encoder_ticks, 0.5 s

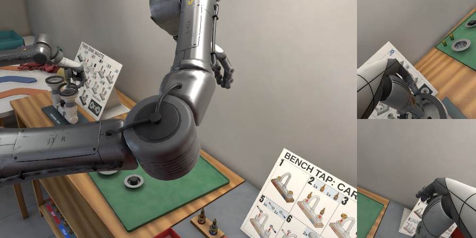R joints 89 54 -48 89 -111 94 -131, 668 -140 489, 0 0 -100, 100 0 0, 104, tips 9 -10 133, 25 112 135, 7 113 135, -11 113 131. L joints -19 70 17 119 61 -62 19, 472 584 194, 0 0 -100, -100 -1 0, 0, tips 18 -42 122, 19 -61 124, 7 -47 71, -11 -45 64. Torso joints 846. Base. Camera 239 -785 843, 42 75 -51, 88 -46 5
3059,2665,1498,3061,788,3121,558,104,9,-10,133,25,112,135,7,113,135,-11,113,131,1836,2844,2240,3404,2745,1343,2268,0,18,-42,122,19,-61,124,7,-47,71,-11,-45,64,846,0,0,2048

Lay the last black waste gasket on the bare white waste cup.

3059,2665,1498,3061,788,3121,558,104,9,-10,133,25,112,135,7,113,135,-11,113,131,1840,2834,2223,3397,2731,1354,2264,0,19,-47,121,20,-57,122,7,-47,71,-11,-45,64,846,0,0,2048
